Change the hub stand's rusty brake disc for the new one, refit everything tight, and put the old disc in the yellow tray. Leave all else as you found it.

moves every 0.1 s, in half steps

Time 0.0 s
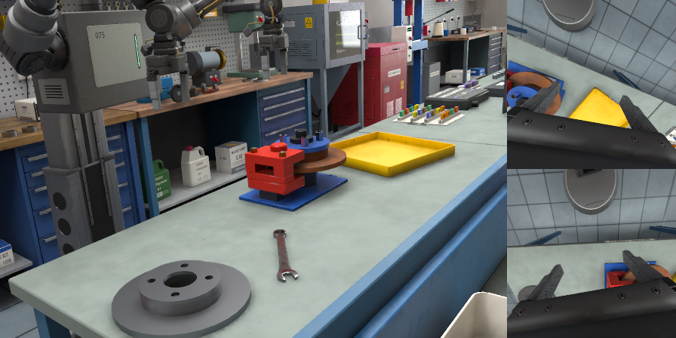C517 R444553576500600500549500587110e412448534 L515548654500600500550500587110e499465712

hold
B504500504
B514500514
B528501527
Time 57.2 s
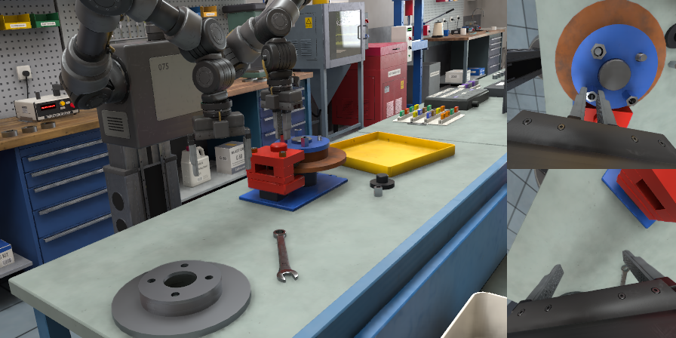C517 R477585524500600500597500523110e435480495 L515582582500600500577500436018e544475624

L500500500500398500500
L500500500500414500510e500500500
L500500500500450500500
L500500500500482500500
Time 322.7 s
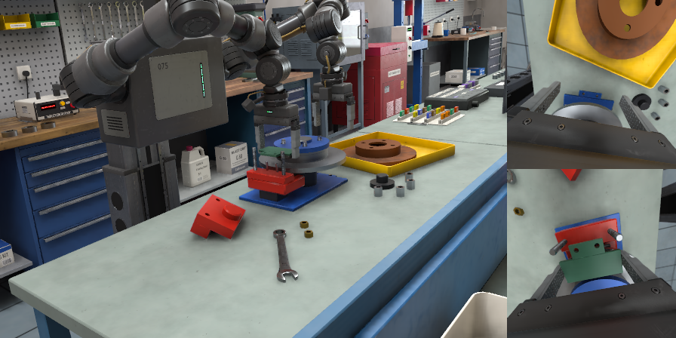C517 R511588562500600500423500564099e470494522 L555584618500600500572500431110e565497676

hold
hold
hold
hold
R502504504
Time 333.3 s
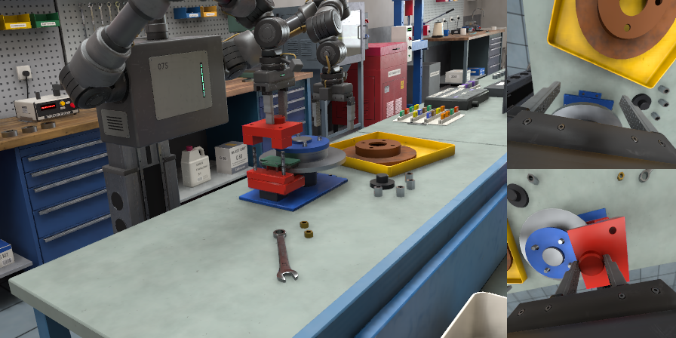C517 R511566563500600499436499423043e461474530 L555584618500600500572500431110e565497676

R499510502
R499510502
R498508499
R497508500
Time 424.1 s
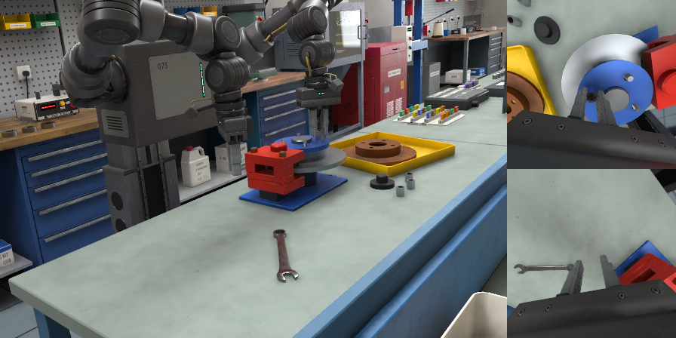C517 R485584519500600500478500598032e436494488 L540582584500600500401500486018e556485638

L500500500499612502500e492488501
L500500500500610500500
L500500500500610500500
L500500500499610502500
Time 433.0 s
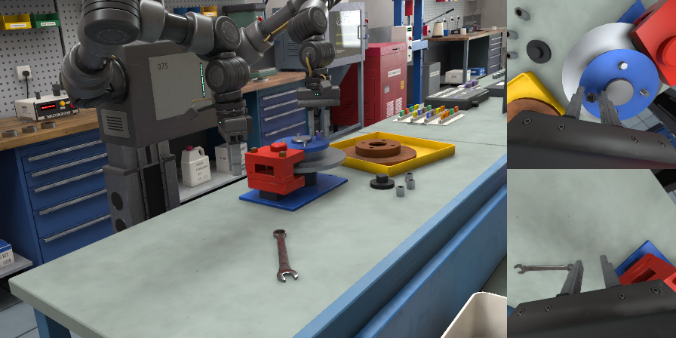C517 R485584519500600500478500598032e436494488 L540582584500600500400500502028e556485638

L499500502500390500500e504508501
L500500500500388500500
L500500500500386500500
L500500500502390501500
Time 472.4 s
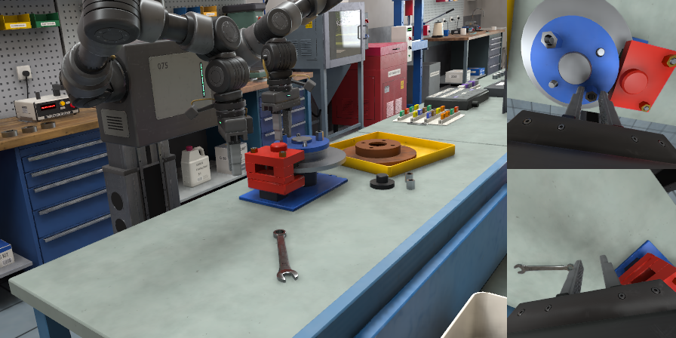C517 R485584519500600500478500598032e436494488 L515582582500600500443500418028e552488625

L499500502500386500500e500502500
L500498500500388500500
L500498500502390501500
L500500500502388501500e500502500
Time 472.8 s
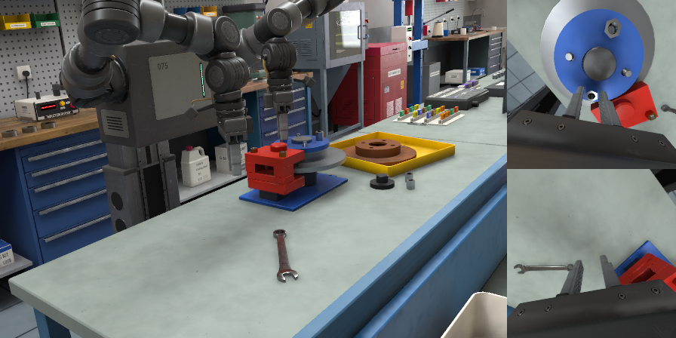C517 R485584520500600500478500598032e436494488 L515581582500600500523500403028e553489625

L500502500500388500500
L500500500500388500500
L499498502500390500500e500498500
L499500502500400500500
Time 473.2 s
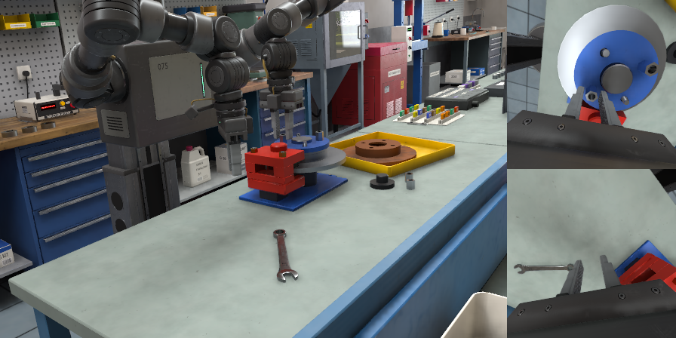C517 R485584519500600500478500598032e436494488 L515581582500600500587500450028e553489625

L500500500500414500500
L500500500502450501500
L500500500502482501500
hold
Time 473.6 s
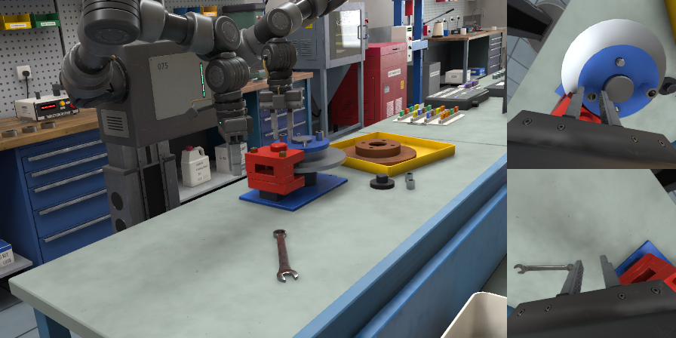C517 R485584519500600500478500598032e436494488 L515582582500600500598500480028e553489625

L500500500500500500482
hold
hold
hold
hold
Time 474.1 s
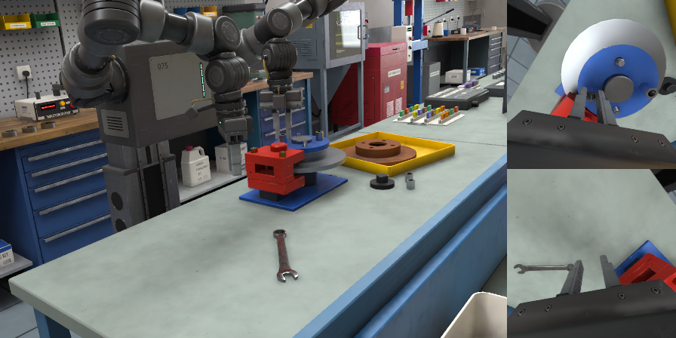C517 R485584519500600500478500598032e436494488 L515582582500600500598500480018e553489625

hold
L499500502500500500492
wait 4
L499500502500538500500
L499500502500576500500
L499500502500596500500e497494500
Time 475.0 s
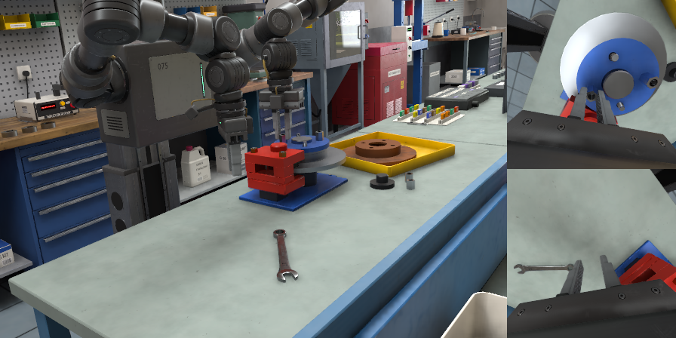C517 R485584519500600500478500598032e436494488 L515582582500600500589500454018e553490625

L499500502500606500500
L499500502500610500500
L499500502500612500500e497496500
L499500502499612502500
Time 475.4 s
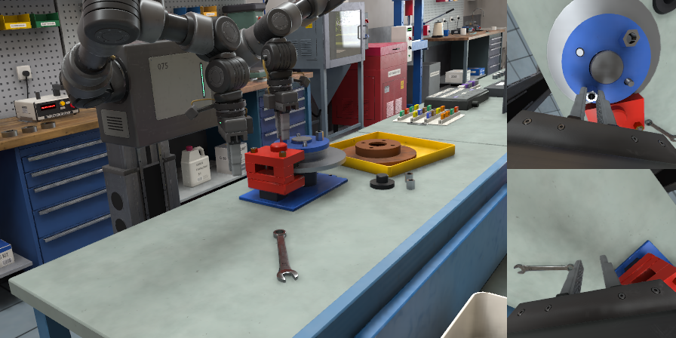C517 R485584519500600500478500598032e436494488 L515582582500600500529500404018e553489625

L500500500499612502500
L500500500500610500500e498496499
L500500500500610500500
L500500500499612502500e498494503
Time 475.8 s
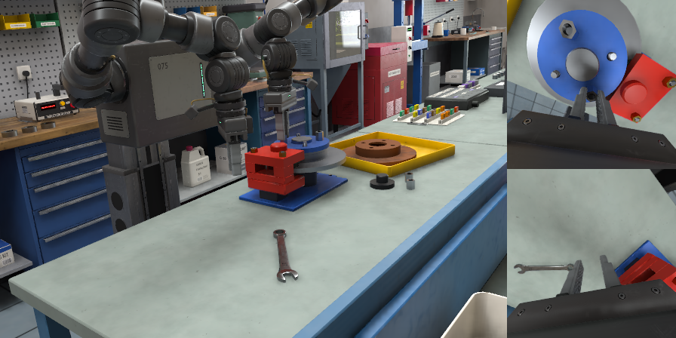C517 R485584520500600500478500598032e436494488 L515582582500600500448500415018e552488625

L500500500499610502500
L500500500500610500500
L500500500499612502500
L498500499499614502500e499494502
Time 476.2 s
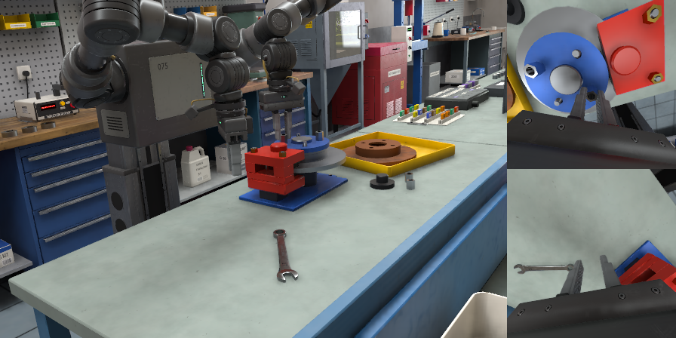C517 R485584520500600500478500598032e436494488 L515582582500600500402500480018e552488625

L498500499500614500500
L498500499500610500500
L498500499499612502500
L497500500499612502500e499496504
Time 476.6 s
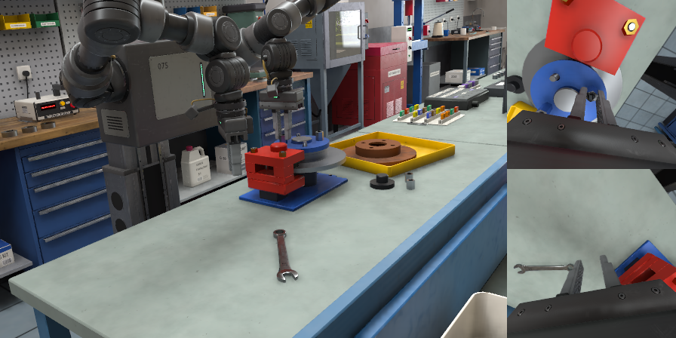C517 R485584520500600500478500598032e436494488 L515582582500600500420500560018e552487625

L497500500499610502500
L497500500499602502500
L497500500499592502500
L497500500499574502500
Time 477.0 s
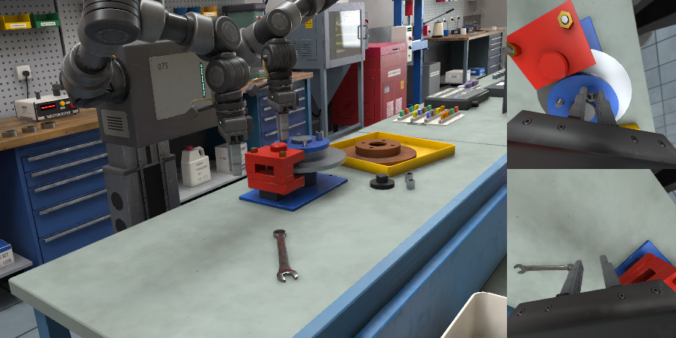C517 R485584519500600500478500598032e436494488 L515582582500600500484500599018e551486625

L497500500499562502500e498494503
L497500500500558500500
L497500500500552500500
L497500500500534500500
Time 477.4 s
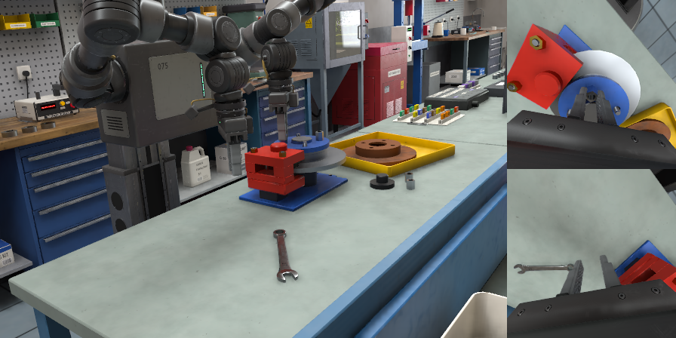C517 R485584519500600500478500598032e436494488 L515582582500600500526500597019e551485625

hold
L500500500
hold
L500500500500502500515
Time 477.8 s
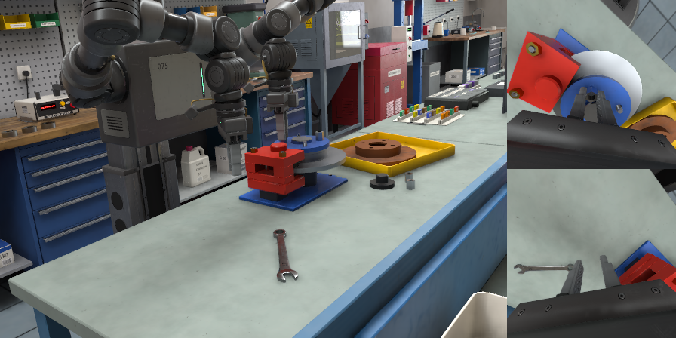C517 R485584520500600500478500598032e436494488 L515582582500600500531500595019e551485625

hold
hold
hold
hold
hold
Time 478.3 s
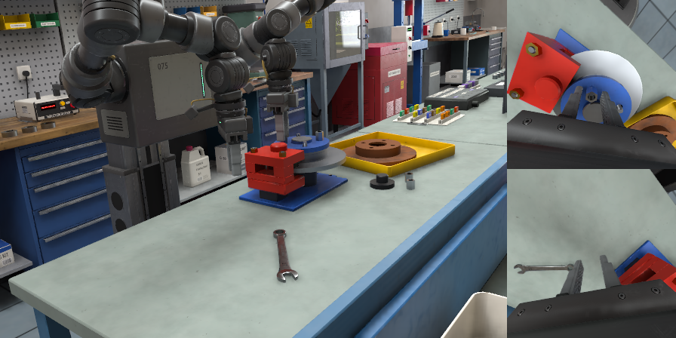C517 R485584519500600500478500598032e436494488 L515582582500600500531500595034e551485625

L500482500
L502466501
L510458500499494502500
L524462498500486500500
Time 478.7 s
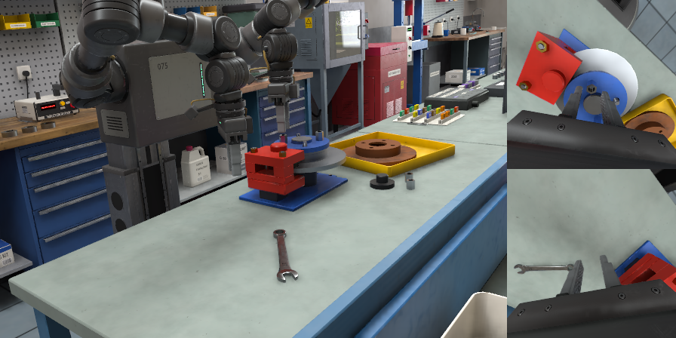C517 R485584519500600500478500598032e436494488 L517575582500600500529501596034e550482628

L550478498500472500500
L575492495500460500500
L593500494502450501500
L605504493500442500500
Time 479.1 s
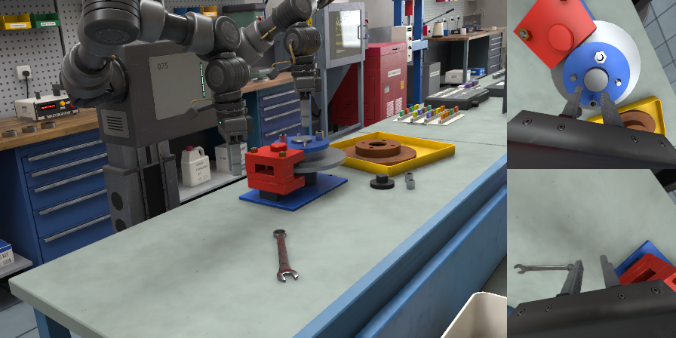C517 R485584519500600500478500598032e436494488 L534573581499600500497500600034e554483635

L610504492500438500500e519516525
L609508494501438498500
L605518493500438497500
L603532492500436497500
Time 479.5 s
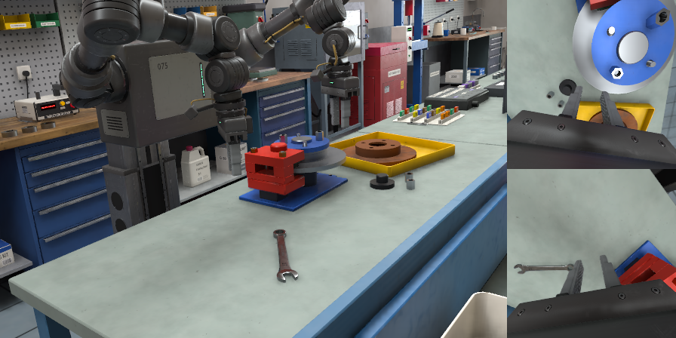C517 R485584519500600500478500598032e436494488 L557576580499600500452500588034e558488639

L602544493498436499500
R500500500 L596554494500438500500
L593560494501438498500
L592560493500438497500
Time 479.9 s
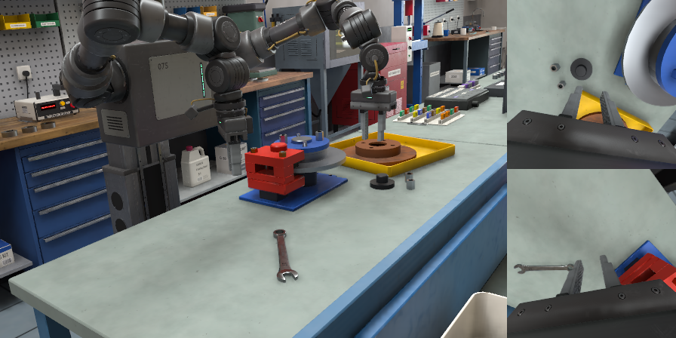C517 R485584520500600500478500598032e436494488 L578588579499600500417499556034e562499636

L590558492500440497500
L589558493500442497500
L577554492500448497500
L561546494500458497500
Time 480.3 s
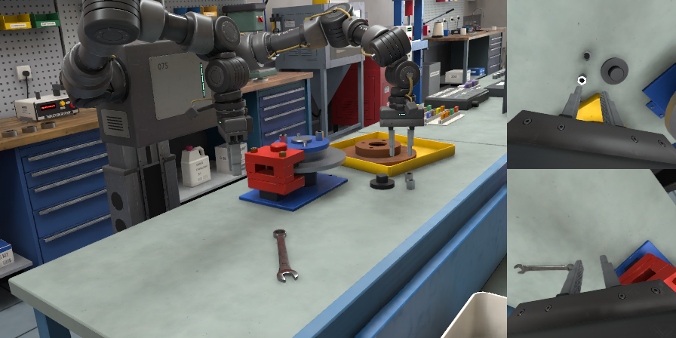C517 R485584519500600500478500598032e436494488 L596599578499600500402499518034e564511629

L538540494498474499500
L517534495498490499500
L504524498
L500514500501500498500
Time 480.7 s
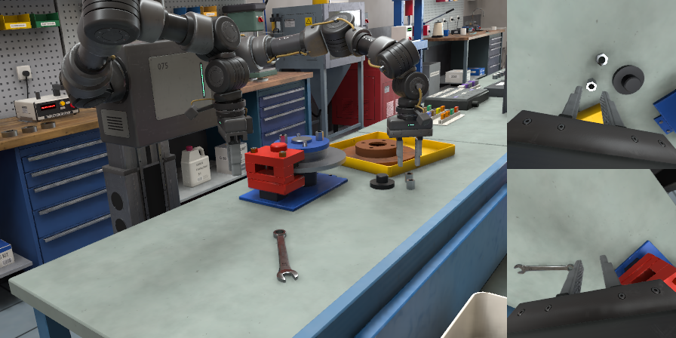C517 R485584519500600500478500598032e436494488 L599606577500600500401500510034e564518625

L498506499
L498502499500500500500
hold
L500500500
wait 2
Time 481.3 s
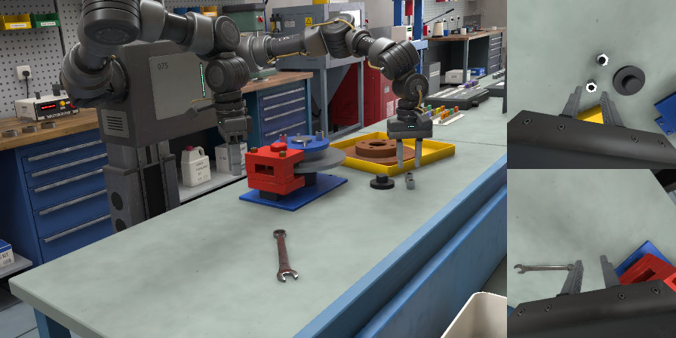C517 R485584520500600500478500598032e436494488 L599606577500600500401500510034e564519625

L500508497
L501516496
L501524498
L501528498
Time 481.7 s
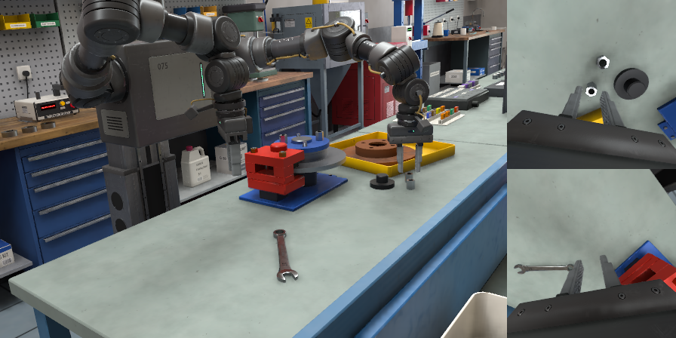C517 R485584519500600500478500598032e436494488 L599610576500600500401500510034e563521624

L500526500
L500520500
L500510500
L500504500
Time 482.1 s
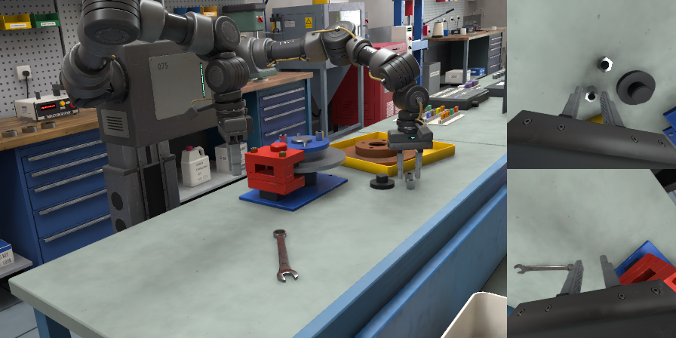C517 R485584519500600500478500598032e436494488 L600614576500600500401500510034e564524623

hold
L500500500500498500476
L500498500
L500498500500500500500
hold
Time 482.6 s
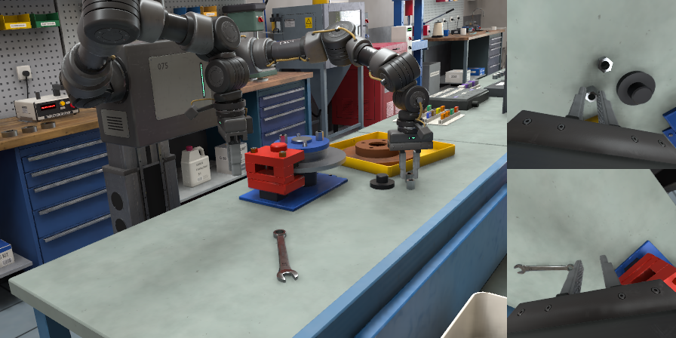C517 R485584519500600500478500598032e436494488 L600614576500600500400500509019e563524623

hold
hold
L500500500500500500492
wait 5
L499482502
L499464502
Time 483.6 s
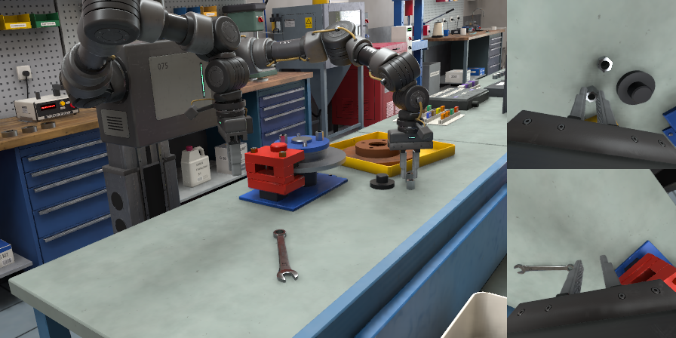C517 R485584519500600500478500598032e436494488 L600613576500600500400500510018e564523623

L497446500500496500500
L490440503500490500500
L475446506500472500500
L457456512500450500500
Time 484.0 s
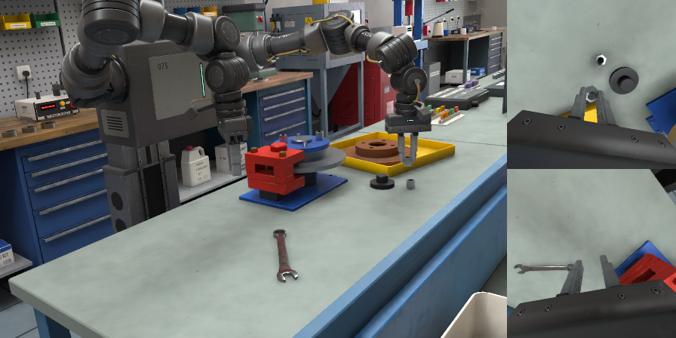C517 R485584519500600500478500598032e436494488 L597601577500600500400500499018e564515627

L440454519502428501500
L426444521499412502500e510460556
L417440522499404502500e502446550
L413436523502400501500e491434541
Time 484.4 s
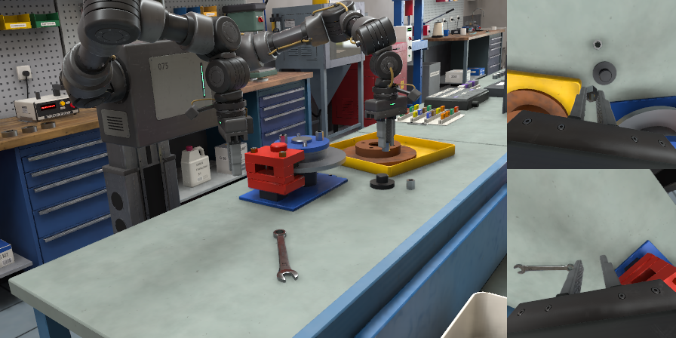C517 R485584520500600500478500598032e436494488 L582590581501600499419500442018e566507639

L413438523502398501500e484430533
L413440523500398503500e478426531
L413442523500400503500e479438527
L412446525500398503500e483454525
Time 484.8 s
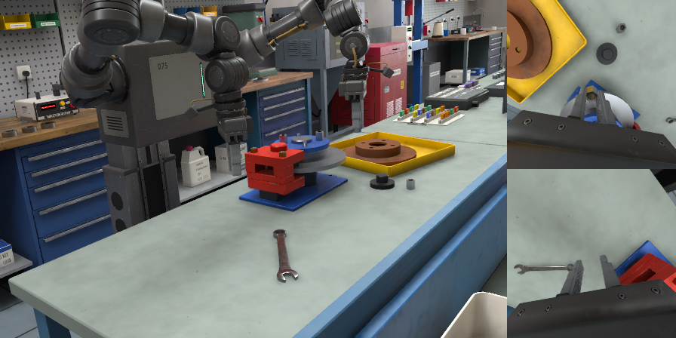C517 R485584519500600500478500598032e436494488 L564577586501600499481500402018e562492646

L409458525500400503500e481456521
L403470526500400503500e482464514
L401482526502402501500e488478506
L401488526502402504500e491486498
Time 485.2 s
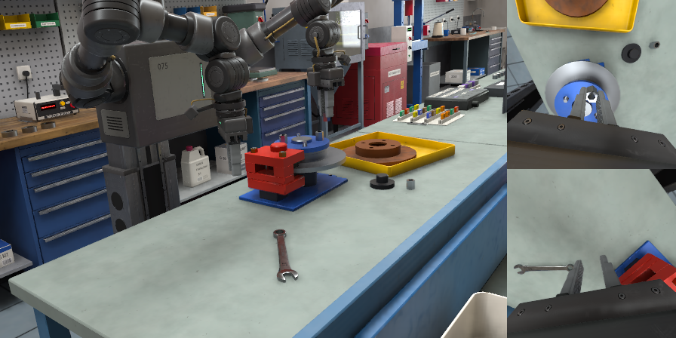C517 R485584520500600500478500598032e436494488 L544570591501600499552499415018e559485649

L407492524502410504500e487478495
L428496520500432503500e479470491
L452504513502454501500e483478492
L472516506500474503500e496498489
